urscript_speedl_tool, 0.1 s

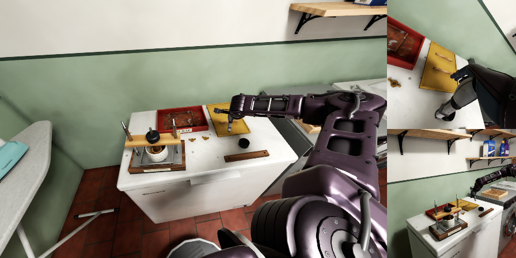R 178 482 496, 0 100 0, 31 0 95, 77, tips 13 -6 104, 18 82 106, 3 85 105, -11 85 102, -23 84 88. Base. Head -30 46. Camera 629, 0 73 69, 100 0 0

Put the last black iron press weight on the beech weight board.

speedl(in_tool([-0.185, 0.028, 0.142, 0.04, 0.07, 0.43]), a=5)
rq_move(11)
set_thumb([0.000, 0.000, 0.000])
set_index([0.000, 0.000, 0.000])
set_middle([0.000, 0.000, 0.000])
set_ring([0.000, 0.000, 0.000])
set_little([0.000, 0.000, 0.000])
set_base([0.000, 0.000, 0.00])
set_head([0.00, 0.00])
